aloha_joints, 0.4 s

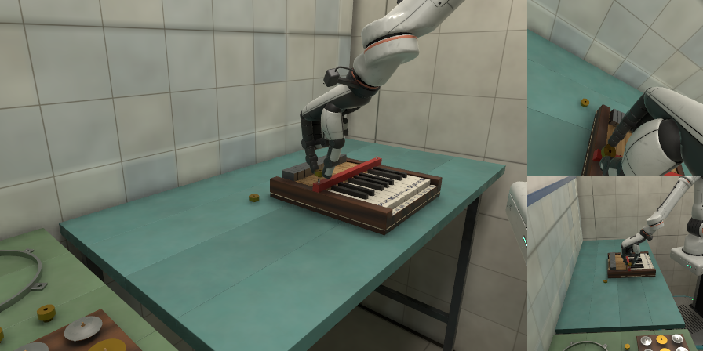R joints -8 3 133 -71 32 87, 558 -10 108, 3 -1 -100, 83 -56 3, 9, tips 21 43 177, 22 82 178, 9 63 90, -14 60 80, -31 59 72. Torso joints 486. Base. Camera 346 758 350, 39 -86 -31, -91 -41 -1
[-0.137, 0.044, 2.320, -1.246, 0.562, 1.525, 0.06, 0.021, 0.043, 0.177, 0.022, 0.082, 0.178, 0.009, 0.063, 0.090, -0.014, 0.060, 0.080, -0.031, 0.059, 0.072, 0.486, 0.000, 0.000, 0.000]

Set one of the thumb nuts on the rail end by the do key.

[-0.140, 0.055, 2.317, -1.262, 0.568, 1.540, 0.00, 0.023, 0.061, 0.172, 0.025, 0.066, 0.173, 0.009, 0.064, 0.089, -0.014, 0.062, 0.079, -0.030, 0.059, 0.072, 0.486, 0.000, 0.000, 0.000]
